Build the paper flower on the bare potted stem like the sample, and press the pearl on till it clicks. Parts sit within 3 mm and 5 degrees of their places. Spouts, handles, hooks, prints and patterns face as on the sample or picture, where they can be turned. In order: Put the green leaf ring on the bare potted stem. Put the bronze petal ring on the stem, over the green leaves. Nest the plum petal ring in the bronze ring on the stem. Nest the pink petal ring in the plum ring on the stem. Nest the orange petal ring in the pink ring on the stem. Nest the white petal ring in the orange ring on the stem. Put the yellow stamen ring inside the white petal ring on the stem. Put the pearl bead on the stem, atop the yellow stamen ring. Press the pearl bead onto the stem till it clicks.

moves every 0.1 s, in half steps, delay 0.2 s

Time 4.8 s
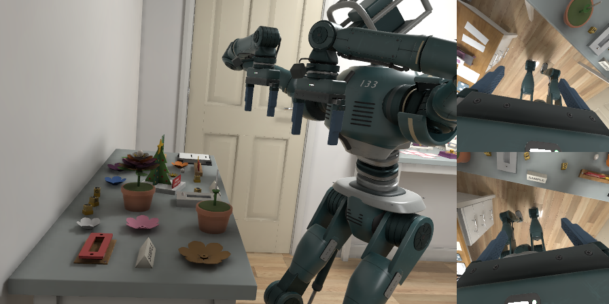C511 R527529551500600500449500586110e506487622 L552533470499600500448499585110e613490427

hold
B504501498
B513504494
B525507487
B538511481
B549513476
B556515472
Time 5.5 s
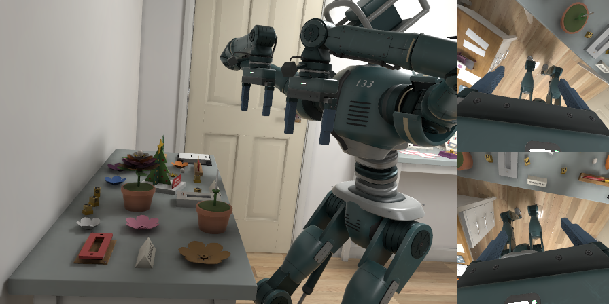C511 R520529547500600500452500588110e502487618 L543532465499600500451499587110e602490420

B561516469
B563517468
B561516469
B557515471
B550514475
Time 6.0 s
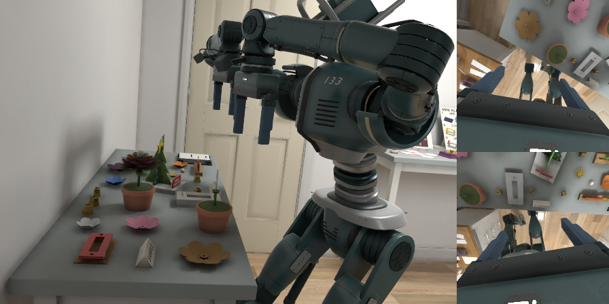C511 R496529534500600500462500592110e486487608 L510533451500600501461499592110e564490399

B540511480
B529508485
B516504492
hold
hold
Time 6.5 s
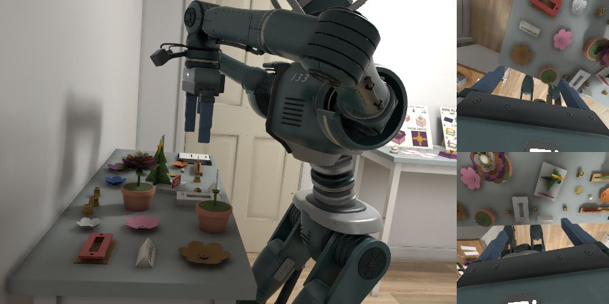C511 R480529528501600500468500595110e476487602 L488533444500600501467499595110e539490389

hold
hold
hold
hold
hold
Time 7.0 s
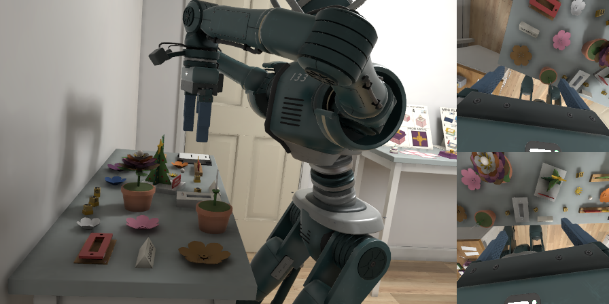C511 R481529528500600500468500595110e476487602 L489533444500600501467499594110e540490389

R492502514500504500460 L510504488
R481504530500508500460 L520510472
R469508553500512500460 L535516453500498500500
R459510571500518500460 L547522435500496500500
R451510585500524500460 L557526423
R444512593502528500460 L561528417498496498500
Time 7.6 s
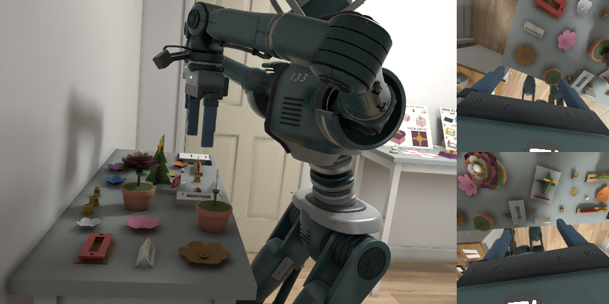C511 R476530536500600499475501597084e481493612 L494535436499600501466499594110e550495383

R442512595502532500460 L557526421498496498500
R442512595502534502461 L551524431
R442512595502534502500 L537518449
R442512595502536500500 L525512466
R442512595500538500500 L510506484
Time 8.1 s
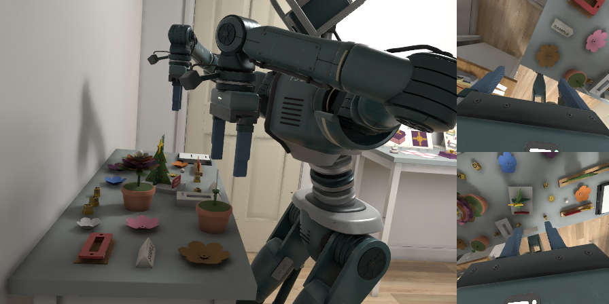C511 R462533561500600499502501600039e494503626 L509542416500600500464500593110e573504377

R442512593502538502500
R444510589502536502500 L500500500
R444510589502538502500
R447510587502538502500
R446512589502538502500
